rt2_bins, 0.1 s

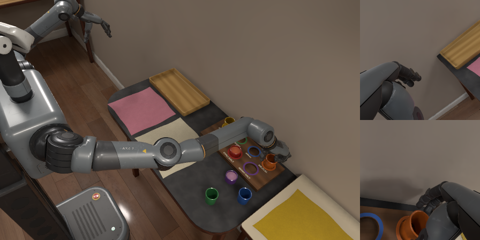R 780 -484 68, 0 1 -100, 87 -49 0, 63, tips 17 7 124, 27 86 125, 6 86 125, -13 40 65. L 447 411 272, 0 0 -100, -100 0 0, 96, tips 17 13 122, 29 -106 123, 6 -107 125, -18 -107 121. Base. Camera 77 -755 965, 42 53 -74, 82 -58 4

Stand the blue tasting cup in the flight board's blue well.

0 118 125 137 129 127 130 88 128 128 128 128 128 128 128 128 128 128 128 128 128 128 128 128 128 128 0 128 128 128 128 128 128 128 128 128 128 128 128 128 128 128
